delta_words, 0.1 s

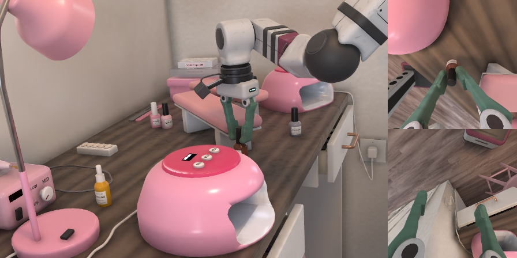R 639 329 1363, 0 100 0, -94 0 -34, 100. L 67 345 974, 0 100 0, -64 0 77, 16. Camera 440, -3 31 95, 100 10 0

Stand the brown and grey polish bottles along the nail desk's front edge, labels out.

R right 0 L right 1 tipaway 0 close 8
